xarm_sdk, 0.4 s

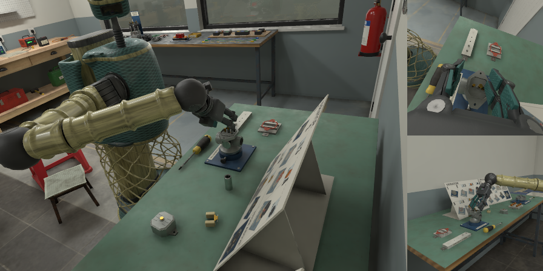R 678 -256 139, 3 71 -70, 100 -3 1, 56. Camera 1047 -978 574, -46 73 -51, 88 46 -13
arm.set_servo_cartesian([678.0, -256.4, 138.7, 179.4, -45.3, 88.8])
arm.set_gripper_position(423)

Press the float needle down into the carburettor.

arm.set_servo_cartesian([678.3, -255.7, 143.7, 179.8, -45.3, 88.5])
